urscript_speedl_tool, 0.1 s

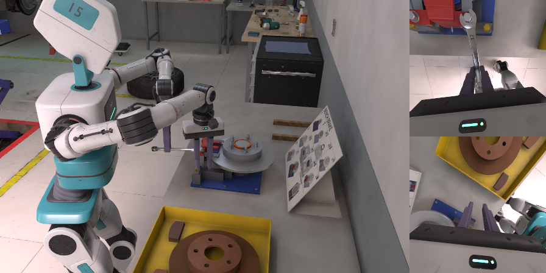R -3 696 1107, 0 100 0, -97 0 -22, 28. L -149 770 1356, 0 100 -2, -2 -2 -100, 16. Base. Camera 909, 0 47 88, 100 0 0

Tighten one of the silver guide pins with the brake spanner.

speedl(in_tool([0.000, 0.000, 0.000, 0.00, 0.00, 0.00]), a=5) # right
rq_move(199) # right
speedl(in_tool([0.010, -0.150, -0.001, -0.01, 0.03, 1.07]), a=5) # left
rq_move(254) # left
set_base([0.000, 0.000, 0.00])
